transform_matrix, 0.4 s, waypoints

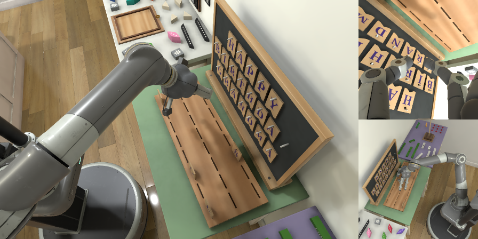R 640 228 247, 45 33 -83, -81 53 -23, 20, tips 0 -23 176, 30 124 157, 0 20 177, -30 123 158. Base. Camera 630 -249 851, -7 53 -85, 100 0 -8
matrix: -0.369 -0.815 0.448 0.640 -0.779 0.534 0.329 0.228 -0.506 -0.228 -0.832 0.247; gripper: 0.020; thumb: 0.000 -0.023 0.176; index: 0.030 0.124 0.157; middle: 0.000 0.020 0.177; ring: -0.030 0.123 0.158
base: 0.000 0.000 0.000

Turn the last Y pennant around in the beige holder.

matrix: -0.124 -0.963 0.239 0.560 -0.960 0.178 0.218 0.295 -0.252 -0.202 -0.946 0.197; index: 0.030 0.125 0.156; middle: 0.000 0.021 0.177; ring: -0.030 0.125 0.157
